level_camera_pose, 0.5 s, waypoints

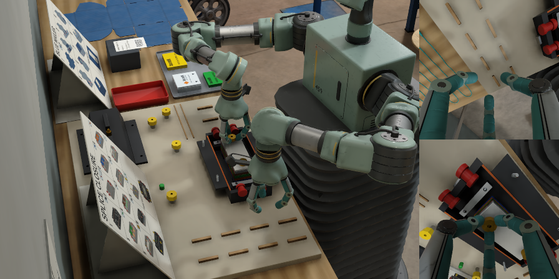R 36 1192 1503, 0 100 0, 48 0 -88, 19, tips 0 -17 146, 15 9 145, -15 9 145. L 113 1122 1153, 0 100 0, -26 0 97, 44, tips 0 30 147, 26 -15 147, -26 -15 147. Base. Camera 1291, -2 62 78, 100 2 0
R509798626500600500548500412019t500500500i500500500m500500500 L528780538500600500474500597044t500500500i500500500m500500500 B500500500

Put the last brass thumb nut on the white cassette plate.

R509798625499600500543500410026t500496500i503502500m497502500 Lm500500499
